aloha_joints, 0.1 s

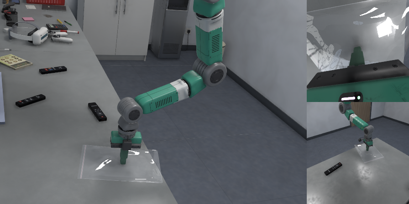R joints -20 -28 11 101 5 -73 -71, 196 -5 763, 1 0 -100, -99 16 -1, 0. Torso joints 377. Base. Camera 580 1089 1612, -35 -82 -45, -93 33 14
[-0.350, -0.485, 0.186, 1.764, 0.085, -1.281, -1.244, 0.00, 0.377, 0.000, 0.000, 0.000]

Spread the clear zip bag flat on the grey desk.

[-0.385, -0.514, 0.182, 1.775, 0.089, -1.271, -1.311, 0.00, 0.377, 0.000, 0.000, 0.000]
